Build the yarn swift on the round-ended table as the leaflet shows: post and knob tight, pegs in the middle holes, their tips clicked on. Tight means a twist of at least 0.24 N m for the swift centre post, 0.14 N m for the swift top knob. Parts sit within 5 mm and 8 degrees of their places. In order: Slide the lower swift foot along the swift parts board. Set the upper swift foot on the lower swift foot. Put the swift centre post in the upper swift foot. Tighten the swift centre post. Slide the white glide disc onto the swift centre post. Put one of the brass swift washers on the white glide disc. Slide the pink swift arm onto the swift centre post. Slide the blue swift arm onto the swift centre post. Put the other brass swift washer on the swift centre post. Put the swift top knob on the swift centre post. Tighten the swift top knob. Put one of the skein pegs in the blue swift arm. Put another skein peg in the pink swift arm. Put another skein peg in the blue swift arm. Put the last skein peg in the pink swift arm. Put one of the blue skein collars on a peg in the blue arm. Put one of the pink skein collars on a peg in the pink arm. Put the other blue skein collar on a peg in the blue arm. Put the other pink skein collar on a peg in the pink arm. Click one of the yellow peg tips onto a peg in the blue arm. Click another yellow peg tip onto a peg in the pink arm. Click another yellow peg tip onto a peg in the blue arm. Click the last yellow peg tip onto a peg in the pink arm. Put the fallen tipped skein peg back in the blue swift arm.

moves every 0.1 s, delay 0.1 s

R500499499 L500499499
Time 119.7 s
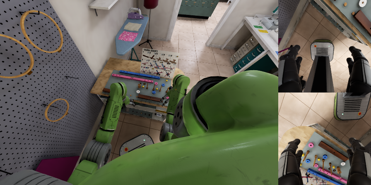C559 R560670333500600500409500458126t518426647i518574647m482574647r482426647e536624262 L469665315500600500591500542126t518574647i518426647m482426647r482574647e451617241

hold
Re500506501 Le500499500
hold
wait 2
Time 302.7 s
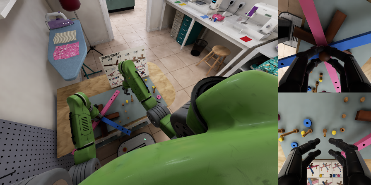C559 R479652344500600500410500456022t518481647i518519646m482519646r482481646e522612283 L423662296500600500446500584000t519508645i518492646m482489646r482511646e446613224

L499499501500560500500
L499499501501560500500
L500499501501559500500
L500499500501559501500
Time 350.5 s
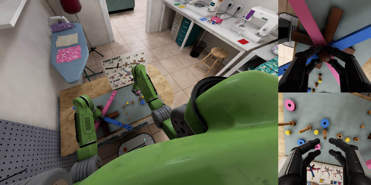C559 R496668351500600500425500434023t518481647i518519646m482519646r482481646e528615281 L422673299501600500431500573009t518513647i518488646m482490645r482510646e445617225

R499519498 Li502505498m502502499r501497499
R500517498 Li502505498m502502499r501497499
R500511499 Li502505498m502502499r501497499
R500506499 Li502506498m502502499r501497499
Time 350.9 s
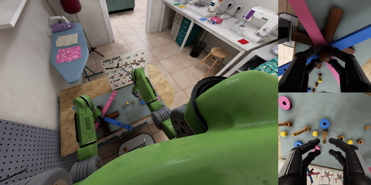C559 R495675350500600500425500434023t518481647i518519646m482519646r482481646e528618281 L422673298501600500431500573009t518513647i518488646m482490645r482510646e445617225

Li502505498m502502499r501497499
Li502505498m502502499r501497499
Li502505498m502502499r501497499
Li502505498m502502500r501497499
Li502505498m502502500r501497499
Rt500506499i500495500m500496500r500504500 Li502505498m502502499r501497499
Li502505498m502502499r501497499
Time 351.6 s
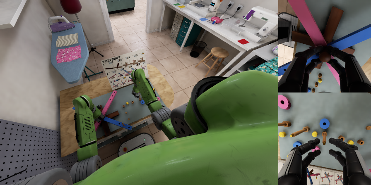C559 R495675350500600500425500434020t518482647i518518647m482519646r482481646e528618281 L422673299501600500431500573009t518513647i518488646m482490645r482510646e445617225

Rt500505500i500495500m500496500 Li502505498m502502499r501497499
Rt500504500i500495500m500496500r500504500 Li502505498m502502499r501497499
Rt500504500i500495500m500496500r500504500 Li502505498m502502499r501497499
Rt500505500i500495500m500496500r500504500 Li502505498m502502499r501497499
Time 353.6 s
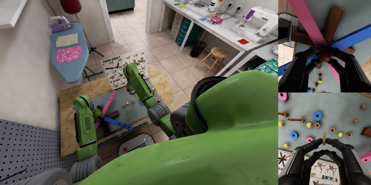C559 R478663350501600500430501429004t518489646i518510646m482505646r482494646e520613287 L422673299501600500431500573009t518513647i518488646m482490645r482510646e445617225

R444484498500492500500 Li502505498m502502499r501497499
R445484498500493501500 Li502506498m502502499r501497499
R445484498500493501500 Li502506498m502502499r501497499
R446485498500493501500 Li502506498m502503499r501497499
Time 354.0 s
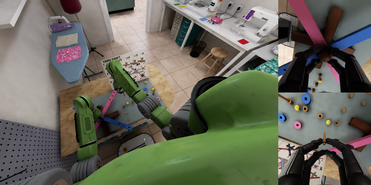C559 R455657350501600500438501422004t518489646i518510646m482505646r482494646e506607294 L422673298501600500431500573008t519513646i518488646m482490645r482510646e445617225

R448486499500493501500 Li502507498m502503499r502496499
R456490499500494501500 Li502507498m502503499r502496499
R468495499500495502500 Li502507498m502503499r502496499
R481499499501497502500 Li502507497m502503498r502496498
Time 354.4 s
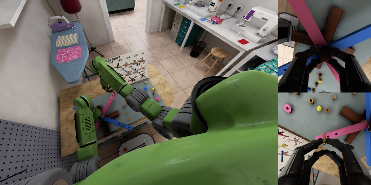C559 R436653349501600500445500416004t518489646i518510646m482505646r482494646e494600299 L422673298501600500431500573008t519513646i518488647m482490645r482509646e446617225

R491500500 Lt499496498i502507497m503504498r502496498
Li503508496m503504498r502495498
R500499499 Lt499496499i502506498m502503500r502497499
Lt499495499i502508497m503504499r502495499
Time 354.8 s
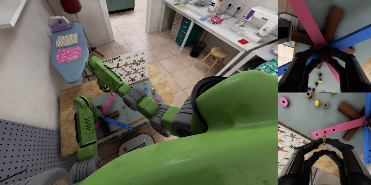C559 R433653349500600500446500416004t518489646i518510646m482505646r482494646e492600300 L422674298501600500431500573008t518513646i518489646m482490645r482510646e446617225

Lt499494498i502509496m503506498r502494498
Lt499495498i502508497m503505498r502495498
R501501499 Lt500497499i502506498m502503499r502497499
R502504498501500501500 Li502505498m502502499r501498499
R502505497 Li502505498m502502499r501498499
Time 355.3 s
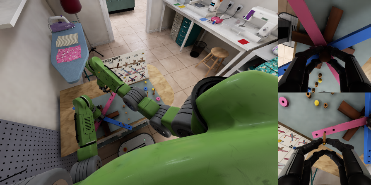C559 R433654349499600501446500416004t518489646i518510646m482505646r482494646e492601299 L422673298501600500431500573008t519513647i518489646m482490645r482510646e446617225

Li502505498m502502499r501497499
Li502505498m502502499r501497499
Ri501485493 Li502505498m502502499r501497499
R501499499 Li502505498m502501499r501497499
Li502505498m502501499r501498499
R501500499e500497500 Li502505498m502502499r501497499
R500502499e500498500 Li502505498m502502500r501497499
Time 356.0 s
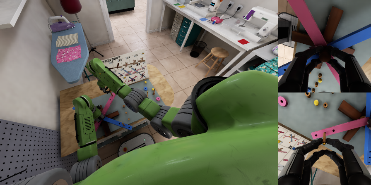C559 R434654349499600501446501416004t518489646i518510646m482505646r482494646e493601298 L422674298501600500431500573008t519513647i518488646m482490645r482510646e446616225

R500503498e500500500 Li502505498m502502500r502497499
R501505498i501485493 Li502505498m502502499r502497499
R501504499i501485493 Li502505498m502502499r502497499
R501505499i501485493 Li502505498m502502499r502497499
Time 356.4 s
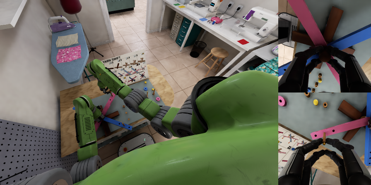C559 R433657348499600501446501416004t518489646i518510646m482505646r482494646e493602298 L422674298501600500431500573008t519513647i518488646m482490645r482510646e446617225

R501505499i501485493 Li502505498m502502499r502497499
R501505499i501485493 Li502505498m502502499r502497499
R501505500i501485493 Li502505498m502502499r502497499
R500503500i501485493 Li502505498m502502499r502497499
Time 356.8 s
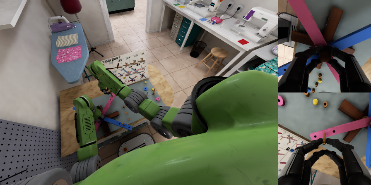C559 R434659348499600501446501416004t518489646i518510646m482505646r482494646e493603298 L422674298501600500431500573008t519513647i518488646m482490645r482510646e446617225

Ri502485493 Li502505498m502502499r502497499
Ri502485493 Li502505498m502502500r502497499
Ri502485493 Li502506498m502502500r502497499
Ri502485493 Li502505498m502502499r502497499
R504500498i502485493 Li502505498m502502499r502497499
R508499496i502485493 Li502505498m502502499r502497499
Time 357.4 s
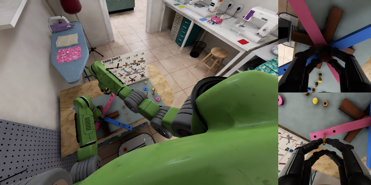C559 R433660348499600501446501416004t518489646i518510646m482505646r482494646e493604298 L422674298501600500431500573008t519513647i518488646m482490645r482510646e446617225

R514499494500501500500i502485493 Li502505498m502502499r502497499
R519499492500502500500i502485493 Li502506498m502502499r502497499
R524500488500503500500i502485493 Li502505498m502502499r502497499
R528500485500504500500i502485493 Li502505498m502502499r502497499
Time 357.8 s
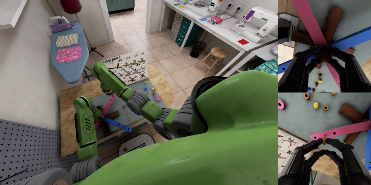C559 R440660346499600501444501417004t518489646i518510646m482505646r482494646e500607294 L422674298501600500431500573008t519513647i518488646m482490645r482510646e446617225

R531500480499504500500i502485493 Li502505498m502502499r502497499
R533500476499504499500i502485493 Li502506498m502502499r502497499
R532500472500505499500i502485493 Li502506498m502502500r502497499
R530500469500505499500i502485493 Li502506498m502502500r502497499
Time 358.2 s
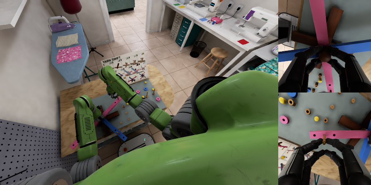C559 R452660337498600502439500420004t518489646i518510646m482505646r482494646e511612284 L422674298501600500431500573008t519513647i518488646m482490645r482510646e446617225

R527500467499505499500i502485493 Li502506498m502502499r502497499
R524500465499505499500i502485493 Li502505498m502502499r502497499
R520500462499505499500i502485493 Li502505498m502502499r502497499
R517501460499504499500i502485493 Li502505498m502502499r502497499
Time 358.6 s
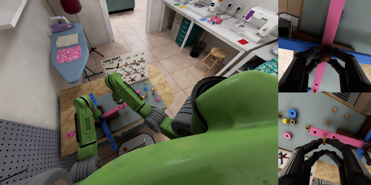C559 R463660324498600502434500425004t518489646i518510646m482505646r482494646e523616273 L422674299501600500431501573008t519513647i518488646m482490645r482510646e445617225

R514501460499504499500i502485493 Li502505498m502502499r502497499
R510500458499505499500i502485493 Li502505498m502502499r502497499
R506500457499505499500i502485493 Li502505498m502502500r502497499
R502501457499504500500i502485493 Li502505498m502502500r502497499
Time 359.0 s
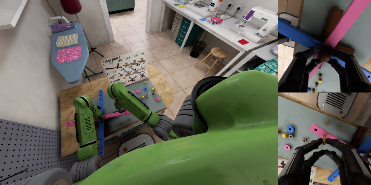C559 R468660307499600502429501430004t518489646i518510646m482505646r482494646e532617265 L421674299501600500431500573008t519513647i518488646m482490645r482510646e445617226

R499501460499504500500i502485493 Li502506498m502502499r502497499
R496501464499504500500i502485493 Li502505498m502502499r502497499
R495500470499503500500i502485493 Li502505498m502502499r502497499
R495500475499503500500i503485493 Li502505498m502502499r502497499
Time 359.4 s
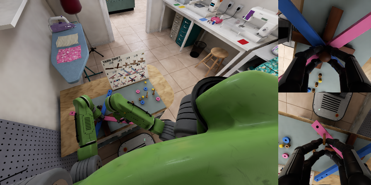C559 R467660291499600502425500434004t518489646i518510646m482505646r482494646e536619262 L421674299501600500431500573008t519513647i518488646m482490645r482510646e445617226

R495500481i503485493 Li502505498m502502499r502497499
R496500487500501500500i503485493 Li502505498m502502499r502497499
R498500492i503485493 Li502505498m502502499r502497499
Ri503485493 Li502505498m502502499r502497499
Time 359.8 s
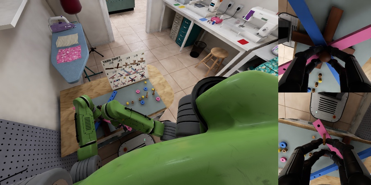C559 R465660284499600502423501436004t518489646i518510646m482505646r482494646e536619262 L422674299501600500431500573008t519513647i518488646m482490645r482510646e445617226

R501499499499500500500i503485493 Li502505498m502502499r502497499
Ri503485493 Li502505498m502502500r502497499
Ri503485493 Li502505499m502502500r502497499
Rt500505498i501492497m500492497r500508497 Li502505498m502502499r502497499
